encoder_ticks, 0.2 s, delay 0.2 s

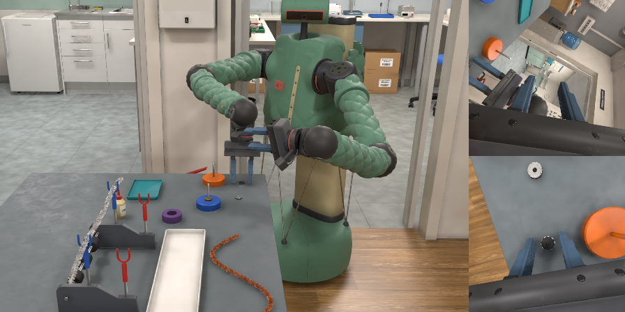R joints 93 -16 -91 55 85 -73 27, 835 451 15, 22 22 -95, 71 -70 0, 38. L joints 60 50 -21 62 129 -89 40, 907 562 193, 25 -96 -14, 28 -6 96, 38. Torso joints 440. Camera 1858 1545 654, -63 -69 -35, -74 67 1
3109,1870,1013,2676,3017,1212,2352,38,2727,2620,1803,2756,3519,1037,2507,38,440

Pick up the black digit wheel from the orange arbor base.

3108,1869,1012,2675,3017,1212,2351,0,2728,2620,1803,2756,3519,1037,2508,38,440
